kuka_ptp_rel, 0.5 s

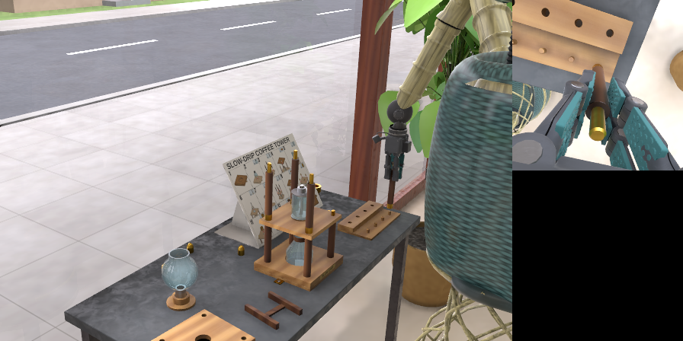R joints 152 45 -27 121 -64 -23 19, 469 -585 169, 0 0 -100, -7 -100 0, 18. Torso joints 715. Base. Camera -118 1305 919, 49 -79 -36, -85 -53 1

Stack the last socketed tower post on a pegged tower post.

PTP_REL {A1 2.41, A2 -8.70, A3 5.58, A4 7.75, A5 3.04, A6 -0.27, A7 7.62}
GRIP(0.2)
SET_base({forward 0.1, left 0.0, turn_left 0.04})
